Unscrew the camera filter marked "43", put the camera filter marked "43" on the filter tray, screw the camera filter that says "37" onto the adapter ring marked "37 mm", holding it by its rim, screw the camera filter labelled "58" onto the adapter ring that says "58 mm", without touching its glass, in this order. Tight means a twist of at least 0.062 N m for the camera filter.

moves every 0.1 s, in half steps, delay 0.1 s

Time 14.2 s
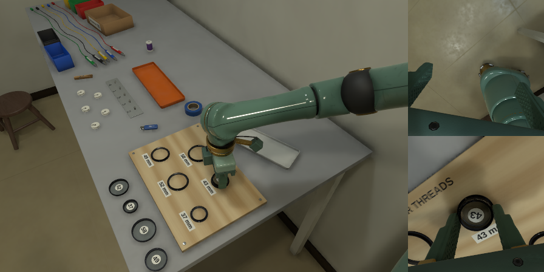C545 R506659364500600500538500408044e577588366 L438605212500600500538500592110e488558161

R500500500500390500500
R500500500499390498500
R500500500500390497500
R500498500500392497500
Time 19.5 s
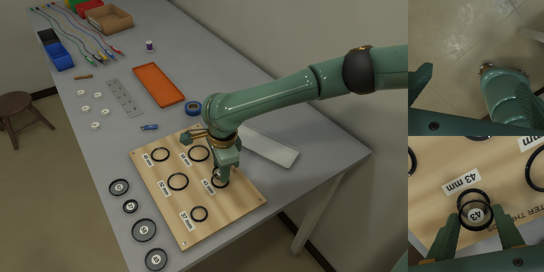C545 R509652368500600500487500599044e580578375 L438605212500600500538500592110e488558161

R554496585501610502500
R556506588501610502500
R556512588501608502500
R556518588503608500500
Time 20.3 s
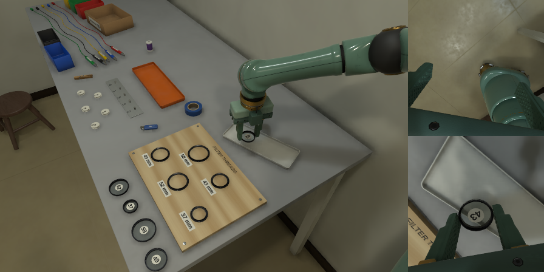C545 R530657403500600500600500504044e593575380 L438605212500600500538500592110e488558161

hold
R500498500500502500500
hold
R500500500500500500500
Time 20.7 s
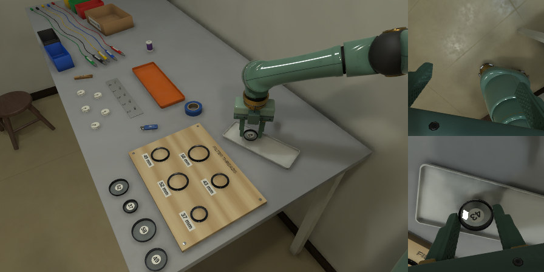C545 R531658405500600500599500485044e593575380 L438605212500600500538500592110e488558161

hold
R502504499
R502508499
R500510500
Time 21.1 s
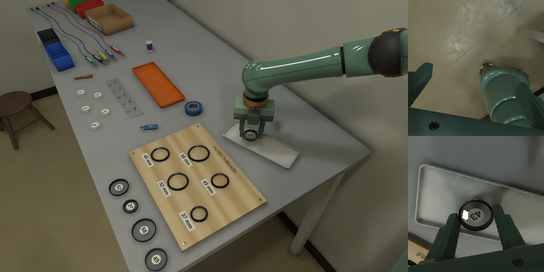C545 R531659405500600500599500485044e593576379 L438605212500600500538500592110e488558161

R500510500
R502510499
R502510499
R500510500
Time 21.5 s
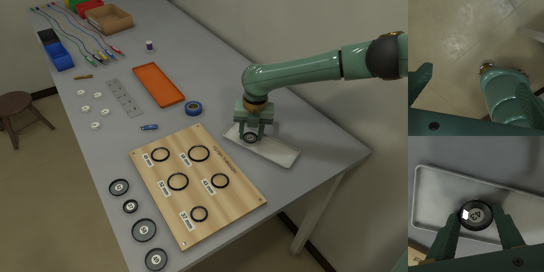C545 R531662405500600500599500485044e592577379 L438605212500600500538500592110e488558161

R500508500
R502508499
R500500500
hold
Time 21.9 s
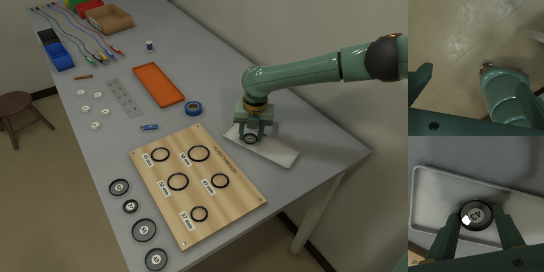C545 R531662405500600500599500485044e591577378 L438605212500600500538500592110e488558161

hold
R502500499
hold
hold
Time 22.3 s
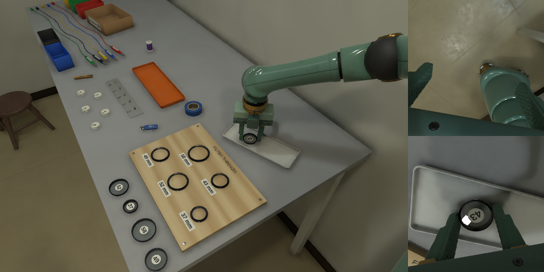C545 R531662405500600500599500485044e592577378 L438605212500600500538500592110e488558161

R502500499500500500513
hold
hold
R500498500
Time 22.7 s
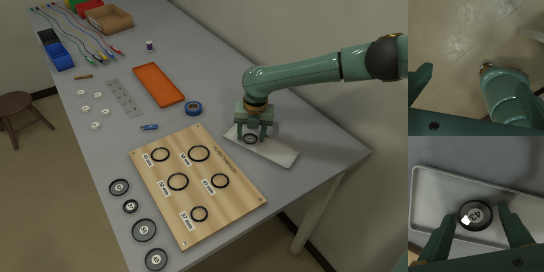C545 R531663405500600500599500485057e592577378 L438605212500600500538500592110e488558161

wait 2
R500490500
R500474500
R489460493500496500500
R471448480500488500500
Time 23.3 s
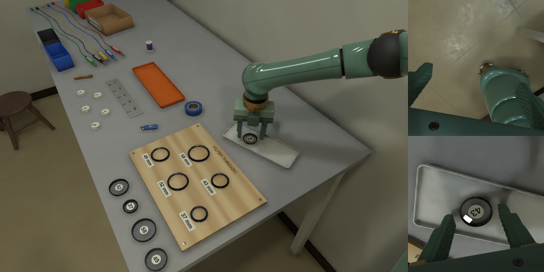C545 R530657404500600500599500487057e593575380 L438604212500600499538500592110e488558161

R451444465500482500500
R438440455499480498500
R430440449497480500500
R427442448498480501500
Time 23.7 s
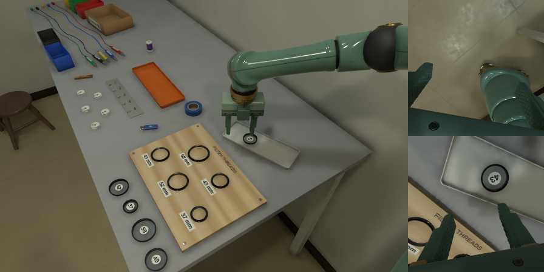C545 R518645395500600500600500501057e587573380 L438605212500600499538500592110e488558161

R427444448500480500500
R426446447500480500500
R426448444499480498500
R426448444499480498500
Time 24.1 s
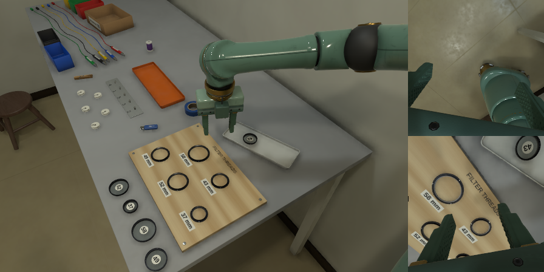C545 R500631382500600500598500519057e574571377 L438605212500600499538500592110e488558161

R425448445500480500500
R425450445500480500500
R426452444498480501500
R426452444498480501500
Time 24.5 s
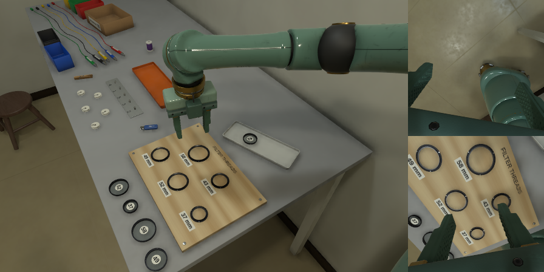C545 R485622371500600500595500532057e558567371 L438605212500600499538500592110e488558161

R425452442500478500500
R423454444500478500500
R423456444501480502500
R425456442501480502500
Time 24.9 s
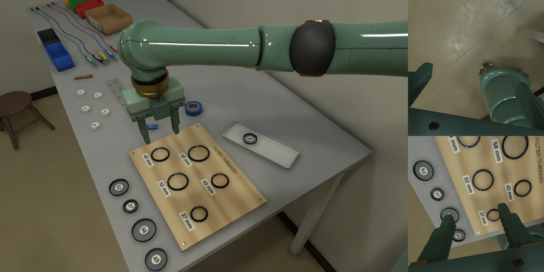C545 R468612359500600500588500547057e541560358 L438605212500600499538500592110e488558161

R432462447500480500500
R445474457500480500500
R465486472501484502500
R484494490500492503500
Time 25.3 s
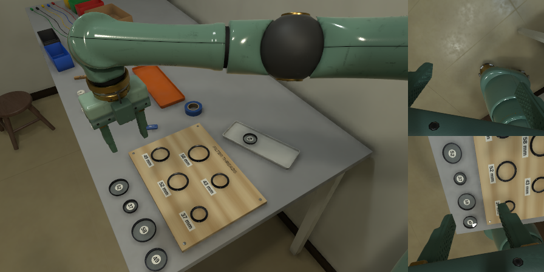C545 R456605349501600500581499559057e528550341 L437605212500600500538500592110e488558161

hold
R501500504501500502500
R501500502
hold
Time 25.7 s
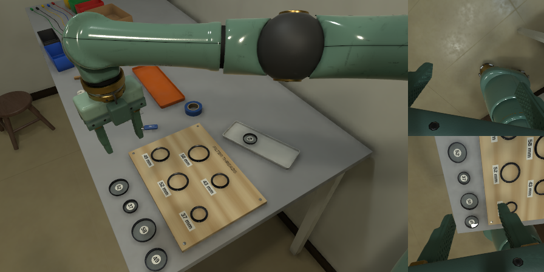C545 R456605349500600500580500560057e528550341 L438605212500600500538500592110e488558161

hold
R502502499 L500502500
R502510499e498514501 L500510500e497504497
R500522500e498532504 L503520500e496510495
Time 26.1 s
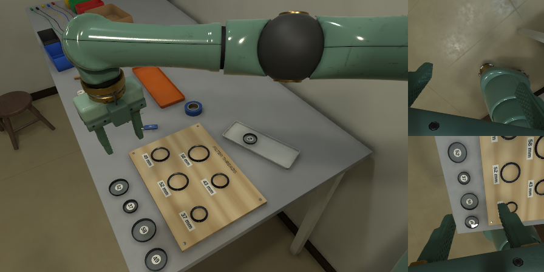C545 R456606349500600500580500560057e528552341 L438606212500600499538500592110e488558161

R500536500499500498500e498550507 L500532500e495522494
R500544500e499562511 L500542500e493532495
R500552500e500568513 L500550500e493538495
R500554500e500566510 L500554500e495540497
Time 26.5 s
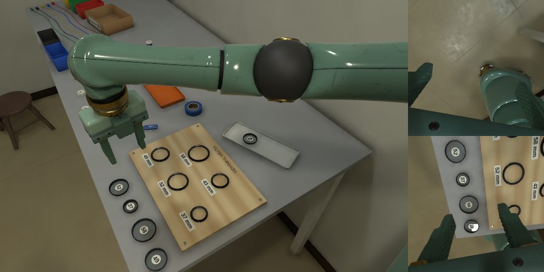C545 R455616349500600499580500560057e527564343 L437615212500600499538500592110e487565160

R501548502e500562510 L502548499e495538497
R500542500e499558511 L502540499500500500500e495536497
R500538500e499556514 L500536500e493536498
R502542499e499558514 L500542500e493538498
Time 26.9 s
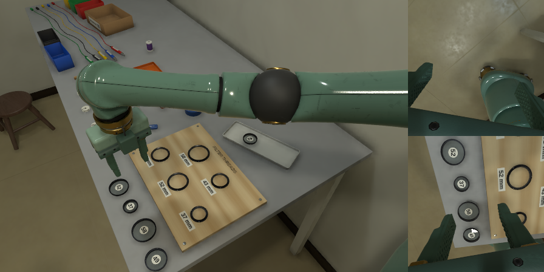C545 R455626349500600500580500560057e527578346 L437625212500600499538501592110e486573159

R502542499e499558511 L502542499e495538497
R502536499e497554513 L503536500e495534497
R500536500e497552513 L503536500e492534496
R501540502e497554513 L500538500e492536496
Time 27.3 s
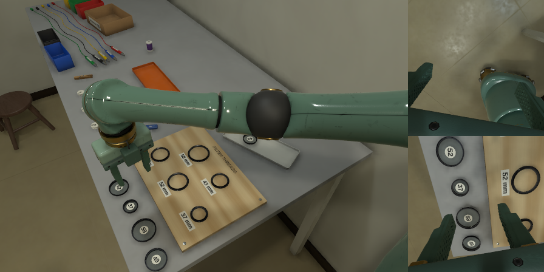C545 R455637349500600500580500560057e527590348 L438635212500600499538501592110e484581158

R501538502e499554514 L500538500e493538498
R500538500e497552515 L502538499e495538497
R502538499e497552515 L502538499e493536495
R502538499e497552515 L500538500e492536496
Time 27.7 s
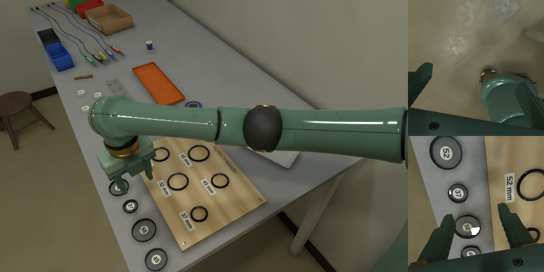C545 R455644349500600500580500560057e527602352 L438643212500600499538501592110e483589157

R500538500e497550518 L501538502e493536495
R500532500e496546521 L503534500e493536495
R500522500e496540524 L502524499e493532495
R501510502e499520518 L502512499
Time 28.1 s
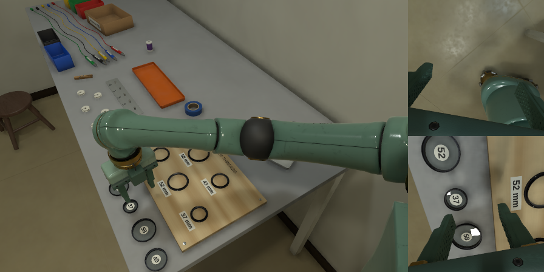C545 R455651349500600500580500560057e526612356 L437650212500600499538501592110e482597155

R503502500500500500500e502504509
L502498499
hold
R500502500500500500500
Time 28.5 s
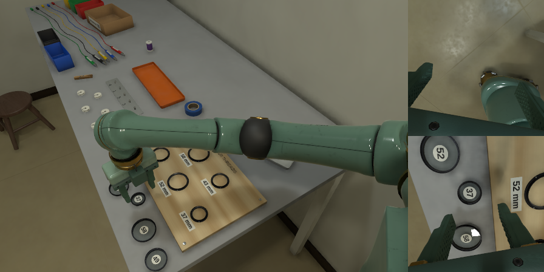C545 R456652349500600500580500560057e526612357 L438651212500600499538500592110e482598155

hold
R498502501500500500495
R492508509
R486516514
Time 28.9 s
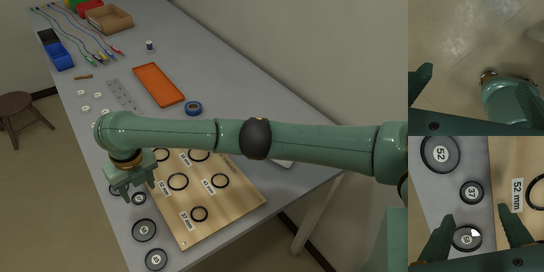C545 R455653350500600500580500560052e525612357 L438651212500600499538500592110e482598155

R486528514501500502496
R490534510
R497532505
R500528500
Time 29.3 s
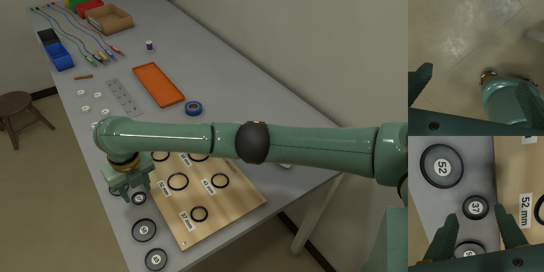C545 R452659353500600500580500560048e524613354 L438651212500600499538500592110e482598155

R502524499
R502518499
hold
hold
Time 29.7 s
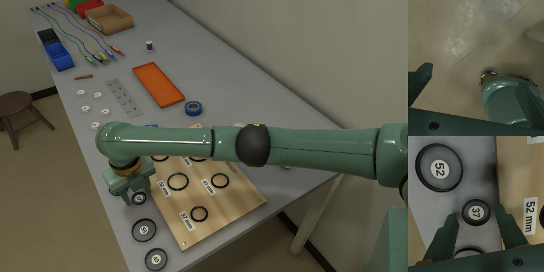C545 R452661353500600501580499560048e524614353 L438651212500600499538500592110e482598155

hold
hold
R503522500
R503528500
hold
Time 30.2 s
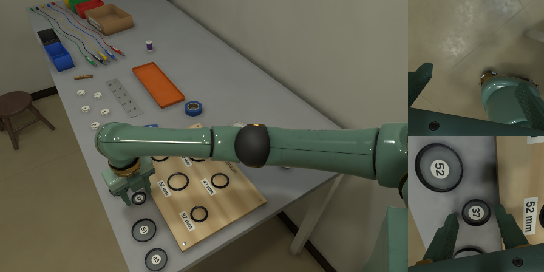C545 R452661353500600502580499560048e524613353 L438651212500600500538500592110e482598155

hold
hold
R503528500
R503528500495500504495
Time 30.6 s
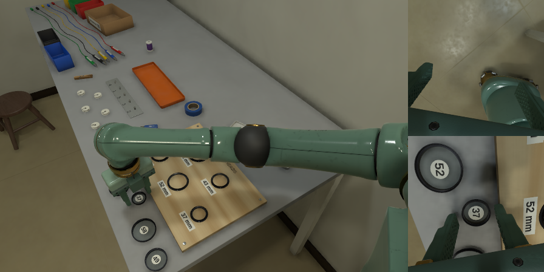C545 R452661353501600502580498560048e523613353 L438651212500600500538500592110e482598155

hold
R499528498495500504495
hold
R497528497497500505495
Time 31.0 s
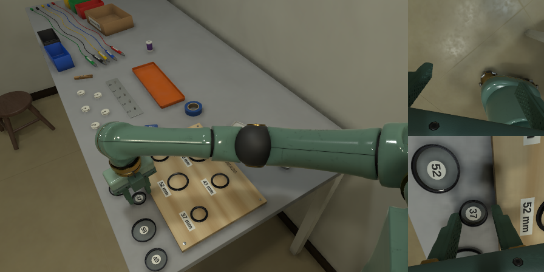C545 R453661353502600502580497560037e523613353 L438651212500600500538500592110e482598155

hold
R493528495497500505495
L497502503
R491528492495500507495 L496502501
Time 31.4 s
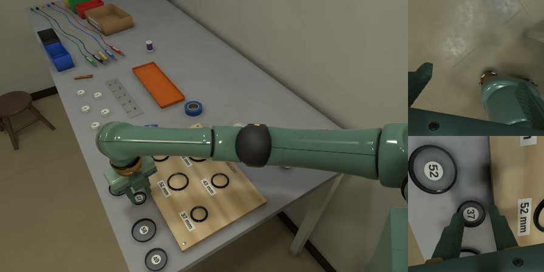C545 R453661354503600502580497560034e524613353 L438650212500600500538500592110e482598155

R492528493
R490528490495500507495
hold
R487528490495500509495
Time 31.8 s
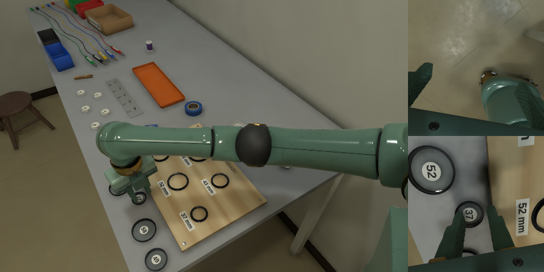C545 R454661354503600503580496560028e523613353 L438650212500600500538501592110e482598155

L495504504
R487528490493500508495
hold
R486528489495500509495
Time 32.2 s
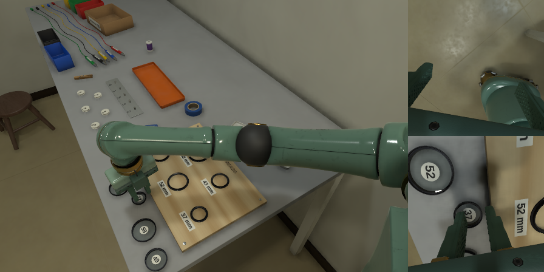C545 R454661354503600502580496560026e524613353 L439650212500600500538501592110e482598155

R486528489495500509500
R484528487493500508495 L493504501
hold
hold
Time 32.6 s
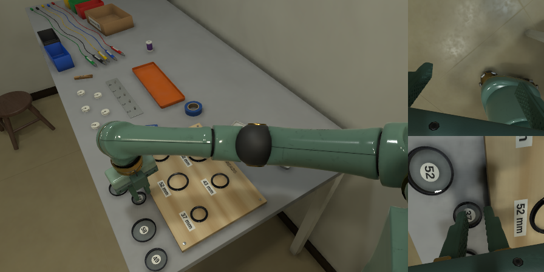C545 R454661354504600503580496560022e523613353 L438650212500600500538501592110e482598155

hold
R484528487495500509495
hold
hold
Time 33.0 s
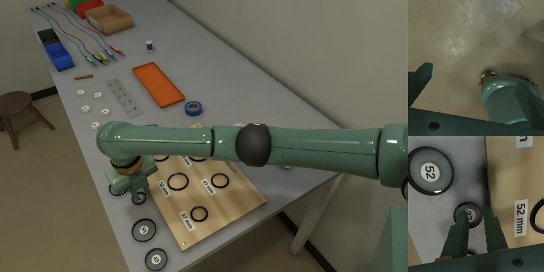C545 R454661354504600503580495560020e523613353 L438650212500600499538501592110e482598155

hold
R486528486493502511495
hold
R486528486493500508495
hold
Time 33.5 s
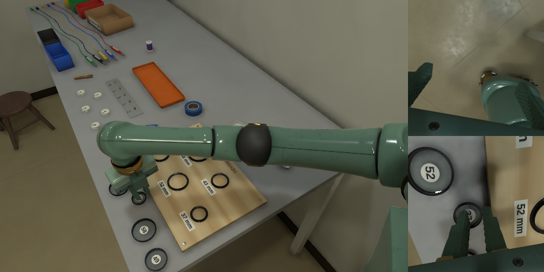C545 R453662353503600502580497560015e523614353 L438651212500600499538501592110e482598155

R498504501500500500500
hold
R503504503
hold
